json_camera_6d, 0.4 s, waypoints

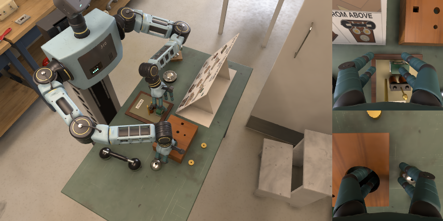R 2 201 1119, 5 53 85, -47 76 -45, 48, tips 19 -32 131, 19 32 131, -19 31 131, -19 -32 131. L -2 -37 1226, 35 65 67, -46 74 -48, 56, tips 19 36 131, 19 -36 131, -19 -35 131, -19 34 128. Base. Camera 1953, -5 -53 -85
{"right": {"position": [0.002, 0.201, 1.119], "rotation": [0.880, 0.377, -0.288, -0.472, 0.760, -0.446], "gripper": 0.048, "thumb": [0.019, -0.032, 0.131], "index": [0.019, 0.032, 0.131], "middle": [-0.019, 0.031, 0.131], "ring": [-0.019, -0.032, 0.131]}, "left": {"position": [-0.002, -0.037, 1.226], "rotation": [0.815, 0.143, -0.562, -0.463, 0.744, -0.483], "gripper": 0.056, "thumb": [0.019, 0.036, 0.131], "index": [0.019, -0.036, 0.131], "middle": [-0.019, -0.035, 0.131], "ring": [-0.019, 0.034, 0.128]}, "base": [0.000, 0.000, 0.000]}

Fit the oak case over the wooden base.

{"right": {"position": [0.003, 0.202, 1.119], "rotation": [0.880, 0.378, -0.287, -0.472, 0.761, -0.445], "gripper": 0.048, "thumb": [0.019, -0.032, 0.131], "index": [0.019, 0.033, 0.131], "middle": [-0.019, 0.032, 0.131], "ring": [-0.019, -0.032, 0.131]}, "left": {"position": [0.000, -0.035, 1.226], "rotation": [0.815, 0.143, -0.561, -0.463, 0.744, -0.483], "gripper": 0.056, "thumb": [0.019, 0.035, 0.131], "index": [0.019, -0.035, 0.131], "middle": [-0.019, -0.036, 0.131], "ring": [-0.019, 0.039, 0.134]}, "base": [0.000, 0.000, 0.000]}
